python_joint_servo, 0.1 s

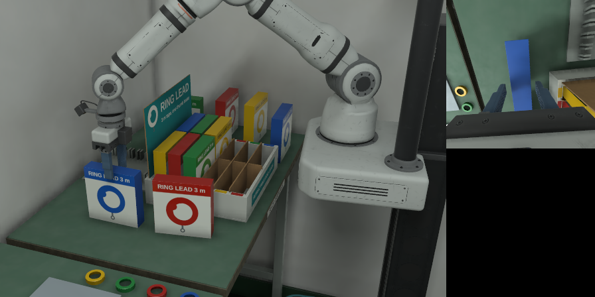R joints -26 47 85 0 48 33, 617 266 147, 0 0 -100, -13 -99 0, 54. Torso joints 579. Base. Camera 98 1380 772, 19 -88 -43, -98 -22 1
arm.servo_j([-0.446, 0.814, 1.489, -0.003, 0.841, 0.583])
arm.gripper.move(0.054)
torso.move(0.579)
base.move(0.000, 0.000, 0.000)

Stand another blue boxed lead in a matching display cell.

arm.servo_j([-0.447, 0.830, 1.495, -0.003, 0.819, 0.583])
